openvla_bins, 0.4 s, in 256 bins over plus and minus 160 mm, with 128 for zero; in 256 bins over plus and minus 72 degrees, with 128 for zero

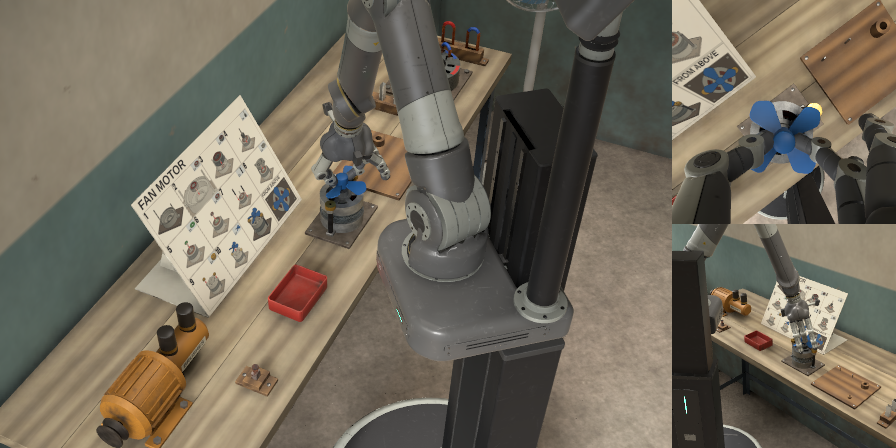R 14 -109 2032, -7 54 84, 91 -31 27, 20, tips 0 -23 175, 30 98 175, 0 21 177, -30 95 176. Base. Camera 1442, -1 -73 -68

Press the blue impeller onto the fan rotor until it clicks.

128 131 131 128 128 128 9 128 128 128 128 128 128 128 128 128 128 128 128 128 128 128
